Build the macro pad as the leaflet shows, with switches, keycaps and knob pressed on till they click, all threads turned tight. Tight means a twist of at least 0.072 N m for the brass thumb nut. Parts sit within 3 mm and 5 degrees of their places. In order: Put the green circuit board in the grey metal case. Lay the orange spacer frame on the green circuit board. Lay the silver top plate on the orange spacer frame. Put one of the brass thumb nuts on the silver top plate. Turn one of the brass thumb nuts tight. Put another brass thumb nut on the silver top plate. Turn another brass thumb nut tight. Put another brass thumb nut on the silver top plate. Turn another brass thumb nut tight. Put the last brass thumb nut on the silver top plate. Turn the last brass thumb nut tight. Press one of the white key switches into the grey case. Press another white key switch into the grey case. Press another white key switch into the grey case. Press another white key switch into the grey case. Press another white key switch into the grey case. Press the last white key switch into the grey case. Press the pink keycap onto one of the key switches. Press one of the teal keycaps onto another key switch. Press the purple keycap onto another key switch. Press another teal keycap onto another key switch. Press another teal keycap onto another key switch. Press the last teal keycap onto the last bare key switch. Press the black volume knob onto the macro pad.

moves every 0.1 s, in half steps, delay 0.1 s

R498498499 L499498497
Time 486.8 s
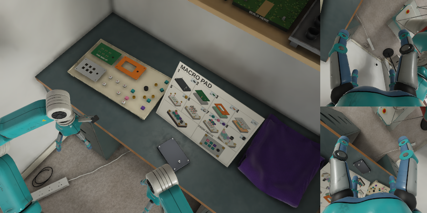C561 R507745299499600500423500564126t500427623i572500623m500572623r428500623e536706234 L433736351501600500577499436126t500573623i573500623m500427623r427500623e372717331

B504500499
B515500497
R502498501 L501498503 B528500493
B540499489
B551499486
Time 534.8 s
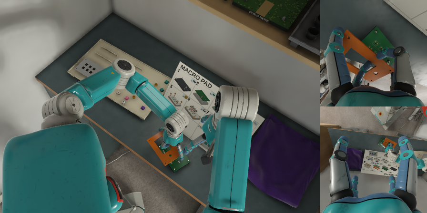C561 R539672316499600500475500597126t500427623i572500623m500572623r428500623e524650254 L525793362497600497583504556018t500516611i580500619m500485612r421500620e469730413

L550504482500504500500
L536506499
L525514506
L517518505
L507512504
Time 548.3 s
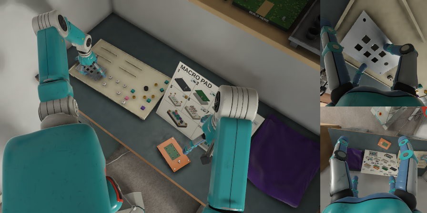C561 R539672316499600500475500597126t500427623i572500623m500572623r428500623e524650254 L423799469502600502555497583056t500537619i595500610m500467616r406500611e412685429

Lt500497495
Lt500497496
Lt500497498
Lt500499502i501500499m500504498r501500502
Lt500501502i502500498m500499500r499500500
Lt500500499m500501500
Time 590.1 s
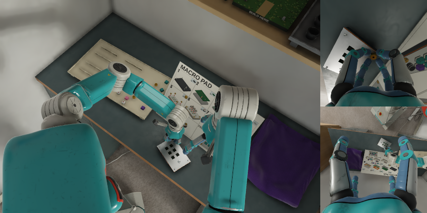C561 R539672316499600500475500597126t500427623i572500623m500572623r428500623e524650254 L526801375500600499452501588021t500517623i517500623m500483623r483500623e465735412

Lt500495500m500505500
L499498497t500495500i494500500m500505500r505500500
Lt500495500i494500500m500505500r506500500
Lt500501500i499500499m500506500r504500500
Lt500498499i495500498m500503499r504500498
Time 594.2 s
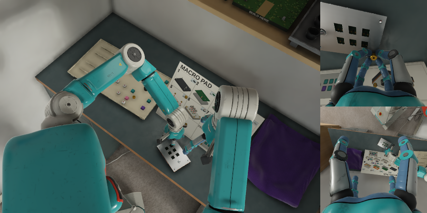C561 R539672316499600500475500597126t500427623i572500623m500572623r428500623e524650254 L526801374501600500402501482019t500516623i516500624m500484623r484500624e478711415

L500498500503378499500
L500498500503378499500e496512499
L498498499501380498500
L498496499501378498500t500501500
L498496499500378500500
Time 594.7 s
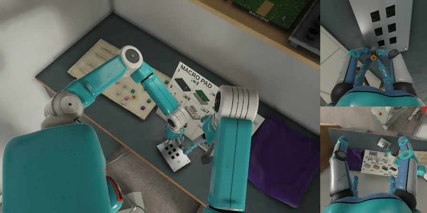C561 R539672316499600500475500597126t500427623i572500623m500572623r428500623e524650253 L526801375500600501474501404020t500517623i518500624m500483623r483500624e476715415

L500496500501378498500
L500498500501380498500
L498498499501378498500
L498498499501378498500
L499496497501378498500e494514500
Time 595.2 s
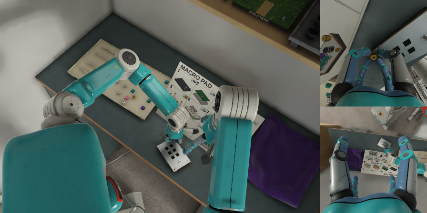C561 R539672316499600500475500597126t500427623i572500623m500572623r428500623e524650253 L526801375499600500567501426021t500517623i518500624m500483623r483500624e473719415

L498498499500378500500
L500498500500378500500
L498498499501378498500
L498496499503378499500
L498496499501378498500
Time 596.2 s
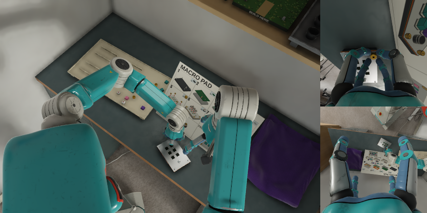C561 R539672316499600500475500597126t500427623i572500623m500572623r428500623e524650254 L526801375501600499504501600021t500517623i518500624m500483623r483500624e466732414

L500496500500388500500
L498498499501428498500
hold
L498498499500496500500
L500496500
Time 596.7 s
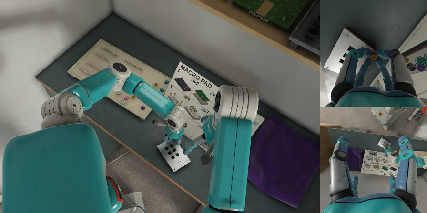C561 R539672316499600500475500597126t500427623i572500623m500572623r428500623e524650254 L526801374501600499452501588021t500517623i518500624m500483623r483500624e465734413

Lt500495500i494500500m500505500r505500500
Lm500506500r506500500
Lt500494499i493500499r506500499
Lt500499499i493500499m500506499r507500499
L498498499i498500499m500506499r502500499
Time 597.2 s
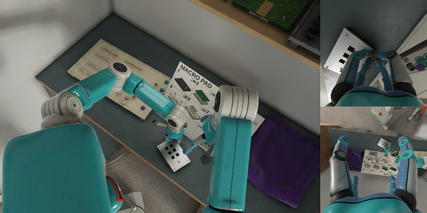C561 R539672316499600500475500597126t500427623i572500623m500572623r428500623e524650254 L526801375501600499452501588012t500514623i513500625m500489624r488500624e465734413

Lt500496498i494500497m500505497r506500497
Lt500491496i488500493m500510494r511500493
Lt500488494i483500490m500514491r516500490
Lr516500491
Lm500514492
L497496501500508500500
L497496501500550500500
L497496501500594500500
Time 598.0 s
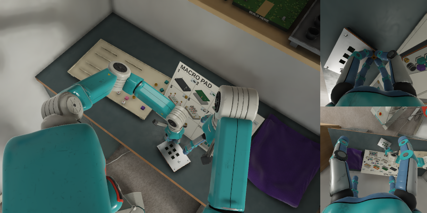C561 R539672316499600500475500597126t500427623i572500623m500572623r428500623e524650254 L526801374501600499454501589009t500513623i512500623m500490623r489500623e465734413

L497496501500616500500
L498496499500622500500
L498496499499622502500
L500496500499622502500
L500496500500622500500
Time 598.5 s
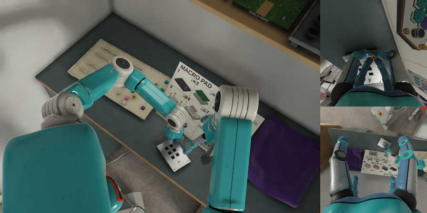C561 R539672316499600500475500597126t500427623i572500623m500572623r428500623e524650254 L526801374500600499550501587009t500513623i512500623m500490623r489500623e468728414

L500496500500622500500
L500496500500622500500
L500496500497622501500
L500496500497622501500
L499496497500622500500
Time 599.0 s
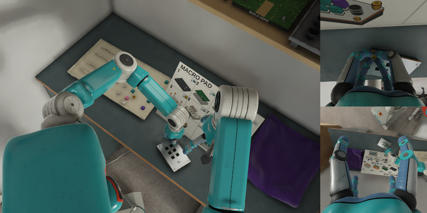C561 R539672316499600500475500597126t500427623i572500623m500572623r428500623e524650254 L526801375499600500600501493009t500513623i512500623m500490623r489500623e471722415

L499496497500622500500
L499496497499622502500
L499496497499622502500i484501491r515501492
L499496497497624501500i484501491r515501492
L497496497497622501500t500490495i484501491r515501492e513478500
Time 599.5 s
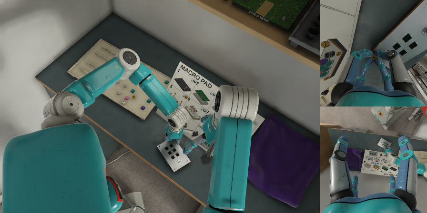C561 R539672317499600500475500597126t500427623i572500623m500572623r428500623e524650254 L526801375499600501537501407009t500512623i512500623m500490623r489500623e474718415

L497496497499620502500i484501491r515501492
L497496497500622500500i484501491r515501491
L497496497497622501500i484501491r515501491
L496496499499622502500i484501491m500515491r516501491
L496498499499622502500i484501491r516501491
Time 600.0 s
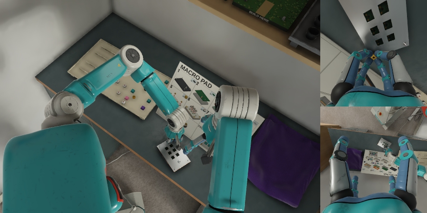C561 R539672316499600500475500597126t500427623i572500623m500572623r428500623e524650254 L526801375500600501432501426009t500512623i512500623m500489623r489500623e477713415

L496498499499622502500i484501491r515501491
L496496499499622502500t500493497i488501494m500512494r512501494
L496496499500622500500t500497499i496500498m500504498r504500498
L498496499500606500500t500501500i501500500m500499500r499500500
L498498499500522500500t500502500i502500500m500498500r498500500
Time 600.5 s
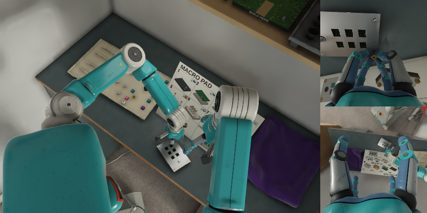C561 R539672316499600500475500597126t500427623i572500623m500572623r428500623e524650254 L526801375501600500404501529010t500513623i512500623m500489623r488500623e479709415

L498498499500432500500t500503500i503500500m500497500r497500500e498506499
L498498499500388500500t500503500i503500500r497500500
L498498499500380500500t500501500i503500500m500498500
L498498499501378498500i503500500m500497500r498500500
L499496502501376498500t500501500
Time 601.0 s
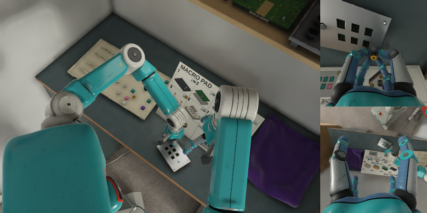C561 R539672316499600500475500597126t500427623i572500623m500572623r428500623e524650253 L526801374500600500402500483018t500516623i515500623m500485623r484500624e478710415

L499496502501378498500t500501500
L500496500503386499500
L499498497500428500500
L498498499500472500500
hold
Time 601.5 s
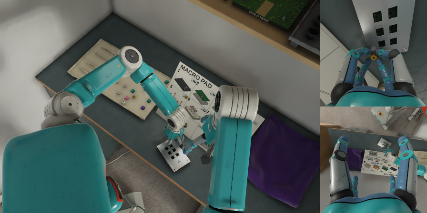C561 R539672316499600500475500597126t500427623i572500623m500572623r428500623e524650253 L526801374500600501460501408021t500517623i517500623m500483623r483500624e476715415

hold
L498496499500452500500e500500500
L498496499501402498500
L500498500501382498500
L498498499501378498500
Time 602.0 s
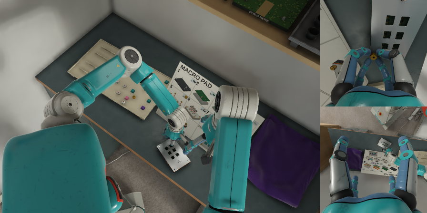C561 R539672316499600500475500597126t500427623i572500623m500572623r428500623e524650254 L526801375499600501496501400021t500517623i517500623m500483623r483500624e475715415

L498498499500378500500
L498498499500378500500
L500498500501378498500
L498498499503378499500
L499496497501380498500e492514499
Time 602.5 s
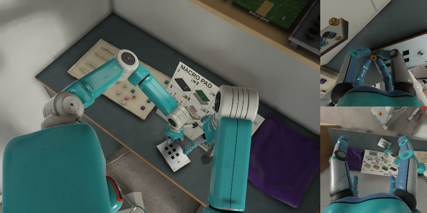C561 R539672316499600500475500597126t500427623i572500623m500572623r428500623e524650253 L526801375499600500588501453021t500517623i517500623m500483623r483500624e472721415

L498496499501378498500
L500496500500378500500
L498498499500378500500
L498498499503378499500
L498498499503378499500
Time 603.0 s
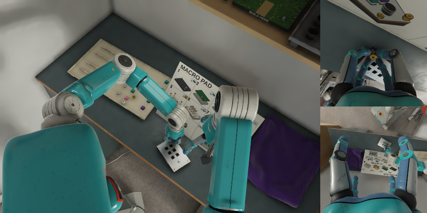C561 R539672316499600500475500597126t500427623i572500623m500572623r428500623e524650254 L526801375500600499581501559021t500517623i517500623m500483623r483500624e469726415

L498498499501378498500
L498498499501378498500
L500498500500378500500
L500498500500388500500e492520493
L498498499501428498500
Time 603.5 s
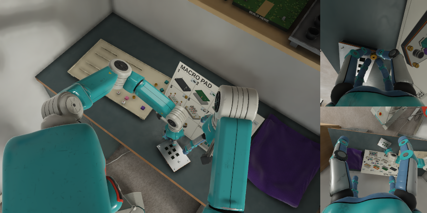C561 R539672316499600500475500597126t500427623i572500623m500572623r428500623e524650254 L526801375500600499482501598021t500517623i517500623m500483623r483500624e465733413

hold
L498496499500496500500
hold
Lt500496500i495500500m500505500r505500500
Lt500495500i494500500m500506500r506500500
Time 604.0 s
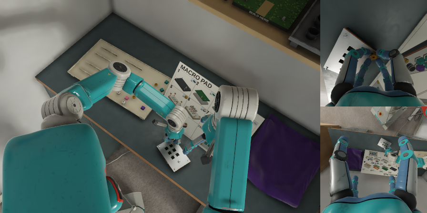C561 R539672316499600500475500597126t500427623i572500623m500572623r428500623e524650254 L526801375501600500452501588019t500516623i517500624m500483624r484500624e465734413

L499496497t500495500r506500500
Lt500495500i494500499m500506499r507500499
Lt500498499i497500499m500503499r503500499
Lt500489494i485500492m500515492r516500491
Lt500481487i473500481m500526481r527500480
Lt500475482i467500473m500532473r534500472
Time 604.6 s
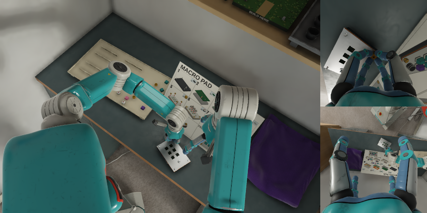C561 R539672316499600500475500597126t500427623i572500623m500572623r428500623e524650254 L526801375501600500452501588010t500512624i512500624m500489623r489500624e465734413

Lt500476483m500531474r532500473
Lt500477484m500530476r531500475
L499496497500506500500r530500476
L499496497500538500500
L499498497500574500500
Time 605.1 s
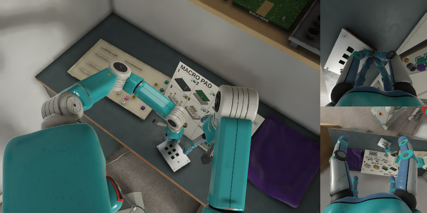C561 R539672316499600500475500597126t500427623i572500623m500572623r428500623e524650254 L526801375500600500456500590008t500511623i512500623m500490622r491500622e465734413

L499498497498592499500
L499500497498596499500
L498500499500596500500
L498500499500588500500
L498502499500556500500
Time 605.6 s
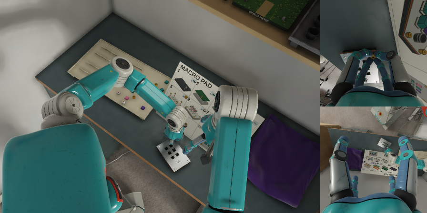C561 R539672316499600500475500597126t500427623i572500623m500572623r428500623e524650254 L526802374500600499538501593008t500511623i512500623m500490622r491500622e467729414

hold
L500500500500504500500
hold
Li466501473m501530477r529501477
L500500500500508500500m501530477r529501477
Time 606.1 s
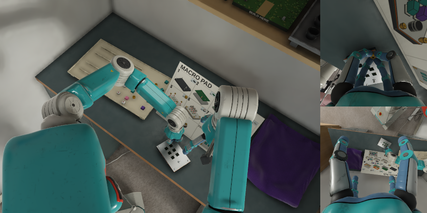C561 R539672316499600500475500597126t500427623i572500623m500572623r428500623e524650254 L526802374500600499553501585008t500511622i512500623m500490622r491500622e468728414

L500502500500548500500i466501472m502530477r529501477
L500502500500582500500i466501472m502530477r529501477
L499500502500564500500i466501472m502530476r529501477
L499500502500526500500t501478484i466501472m502530476r529501477
Lt501478484i466501472m502530476r529501477
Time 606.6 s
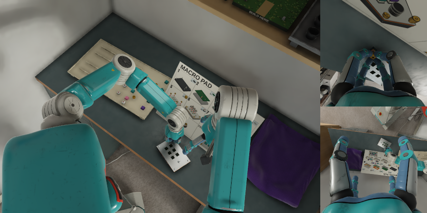C561 R539672316499600500475500597126t500427623i572500623m500572623r428500623e524650254 L526802374499600499583501556008t500511622i512500623m500490622r491500622e469726415

Li466501472m502530476r529501477
Lt501483489i472501481m502524484r523501484
Lt500494497i489500495m501509496r509500496
L499496502t500501500i501500500m500499500r499500500
L499494502t500502500i502500500m500498500r498500500
L500490500t500503499i503500499m500498499r497500499
L500476500500498500500t500503499i503500499m500498499r497500499
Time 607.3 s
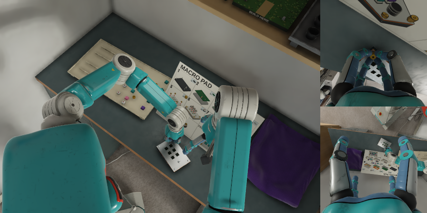C561 R539672316499600500475500597126t500427623i572500623m500572623r428500623e524650254 L526801374499600499584501555012t500513623i515500624m500487623r489500623e469726415

L498460499500496500500t500502500
L489444494500492500500m500497500r496500500
L480436490500490500500t500501501
L471454485500492500500m500498501r497500501
L466478483500492500500
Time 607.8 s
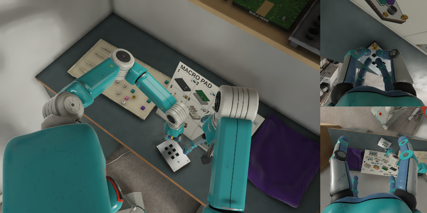C561 R539672316499600500475500597126t500427623i572500623m500572623r428500623e524650254 L524790373500600499581501559018t500516622i517500623m500485622r485500622e468721418

L454492494500492500500t500501500
L439496512500492500500m500499500
L421498538500488500500e434472538
L409498557500486500500
L414498559502486501500
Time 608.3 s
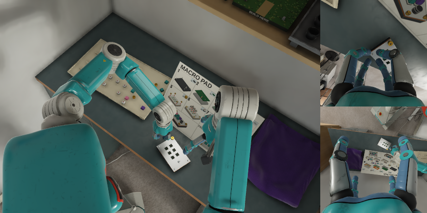C561 R539672316499600500475500597126t500427623i572500623m500572623r428500623e524650254 L510788375500600499576501565021t500517623i517500623m500483623r483500623e458717424

L431498554500488500500
L442498551500490500500
L443498555500490500500
L435496572500488500500
L430496587500486500500
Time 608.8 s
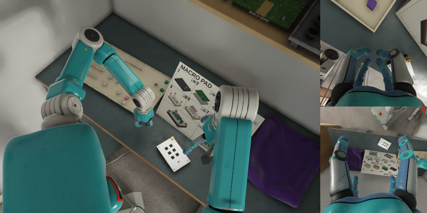C561 R539672316499600500475500597126t500427623i572500623m500572623r428500623e524650254 L491788390500600500568500574021t500517623i517500623m500483623r483500623e438705431

L441498595502484501500
L458498594502486501500
L482498576500490500500
L498498560500492500500
L506500561500492500500
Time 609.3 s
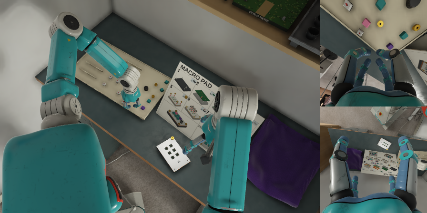C561 R539672316499600500475500597126t500427623i572500623m500572623r428500623e524650254 L478788413500600500558500581021t500517623i517500623m500483623r483500623e423690431

L507504565500490500500
L506510554
L504514535
L501510515
hold
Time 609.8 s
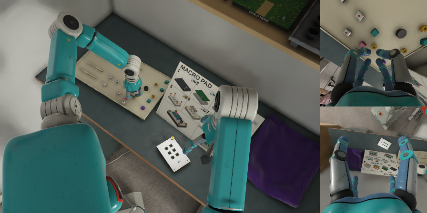C561 R539672316499600500475500597126t500427623i572500623m500572623r428500623e524650254 L480790428500600500553500585021t500517623i517500623m500483623r483500623e423691431

L498498499500498500500
hold
hold
L500510500
L500524500
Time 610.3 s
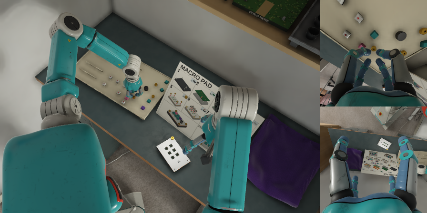C561 R539672316499600500475500597126t500427623i572500623m500572623r428500623e524650254 L480791428500600500553500585021t500517623i517500623m500483623r483500623e424691431

L498534499
L498536499
L498530499e510520501
L498522499e513516500
hold
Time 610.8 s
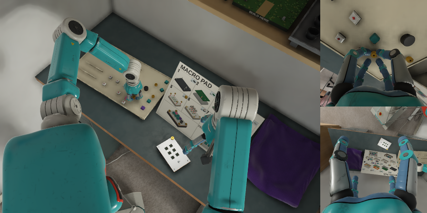C561 R539672316499600500475500597126t500427623i572500623m500572623r428500623e524650254 L480800428500600500553500585021t500517623i517500623m500483623r483500623e426698431

L498502499
hold
Lt500497500i496500500m500504500r504500500
Lt500496500i495500500m500505500r505500500
Lt500496500i495500500m500505500
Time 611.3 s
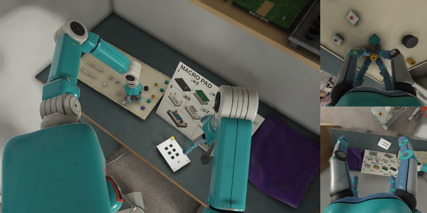C561 R539672316499600500475500597126t500427623i572500623m500572623r428500623e524650253 L480801428500600500552500585020t500517623i517500623m500483623r484500623e426698431

Lt500496500i495500500m500505500r505500500
Lt500496500i499500500m500505500r505500500
Lt500499500i498500499m500502499r502500499
Lt500496498i492500496m500506496r506500496
Lt500493495i487500493m500511493r511500493
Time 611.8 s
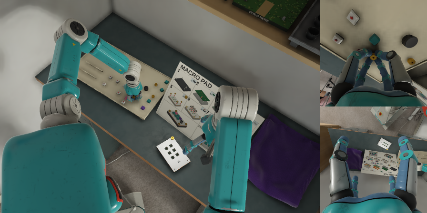C561 R539672316499600500475500597126t500427623i572500623m500572623r428500623e524650253 L480801428500600500552500585012t500513624i514500624m500488624r488500624e426698431

L500496500t500491494i485500492m500513492r513500492
L500488500t500492495m500512493r513500493
L500478500i487500493m500512494
L498474499r512500494
L500474500
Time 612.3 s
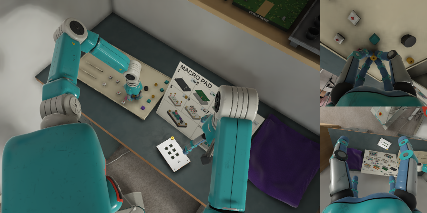C561 R539672316499600500475500597126t500427623i572500623m500572623r428500623e524650253 L480799428500600500553500585010t500512622i512500623m500489622r489500622e426697431

L500484500
hold
hold
L499484491502496501500
L496474480502492501500
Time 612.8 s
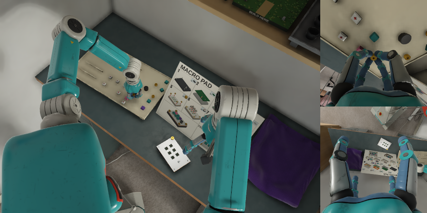C561 R539672316499600500475500597126t500427623i572500623m500572623r428500623e524650253 L480796428500600500553500585010t500512622i512500623m500489623r489500623e425695431

L493472456500488500500
L490480434500484500500
L490488434500482500500
L494494439500484500500
L508498435500484500500
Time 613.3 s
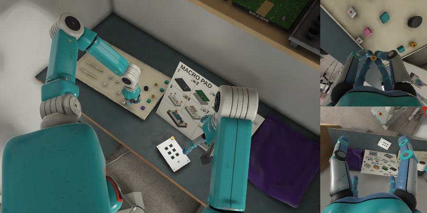C561 R539672316499600500475500597126t500427623i572500623m500572623r428500623e524650253 L478791416500600501542500591010t500512622i512500623m500489623r489500623e424692431

L522498425500482500500
L545498411498476499500
L564498403500472500500e568572496
L579498401500470500500
L588498406501468498500
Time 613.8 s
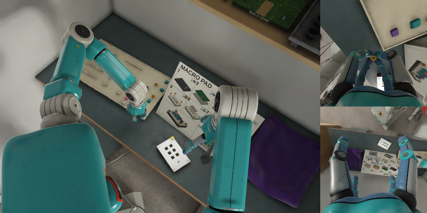C561 R539672316499600500475500597126t500427623i572500623m500572623r428500623e524650253 L487791395500600500524500597010t500512622i512500623m500489623r489500623e434704431

L593498412501468498500
L594498414500470500500
L596496417500470500500
L597498419501468498500
L597498419501468498500e599534426
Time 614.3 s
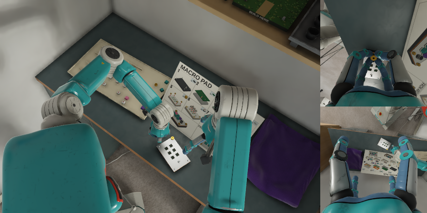C561 R539672316499600500475500597126t500427623i572500623m500572623r428500623e524650254 L512791371499600500495500600010t500512622i512500623m500489623r489500623e461724420

L595498419501470498500
L589502423501472498500
L578510432500476500500
L552516456498486499500i487501493r513501493
L526520477499494497500
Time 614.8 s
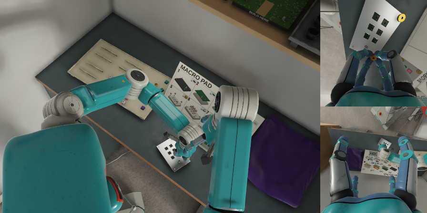C561 R539672316499600500475500597126t500427623i572500623m500572623r428500623e524650254 L537792351499600500469499595010t500512622i512500623m500489623r489500623e484731399

L509514492
hold
hold
hold
Li487501493m500511494r513501493
Li487501493r513501493
